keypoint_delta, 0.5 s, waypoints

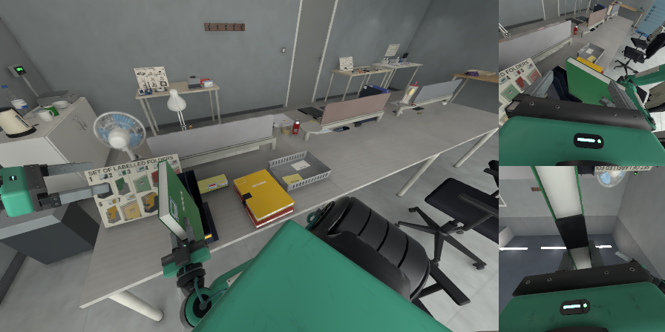R -204 447 268, -41 -25 87, -91 16 -38, 28. L -367 270 285, 60 36 71, 77 -2 -64, 110. Base. Camera 791, 0 64 77, 100 0 0

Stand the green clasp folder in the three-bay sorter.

R467479494481507493530491513 L500500500499500499499500499 B500500500
